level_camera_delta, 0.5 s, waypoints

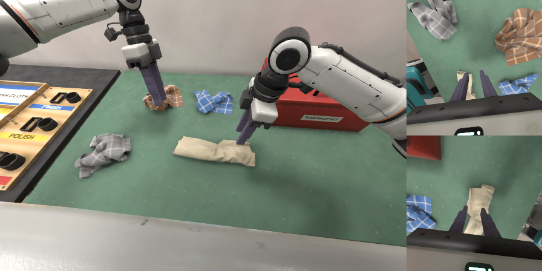R 122 375 271, -11 99 2, -12 0 -99, 40. L -148 327 389, 14 96 -26, 11 25 96, 34. Base. Head 6 54. Camera 1267, 0 81 58, 100 0 0

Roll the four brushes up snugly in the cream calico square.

R538489519500500495494 L500500500499500500500 B500500500
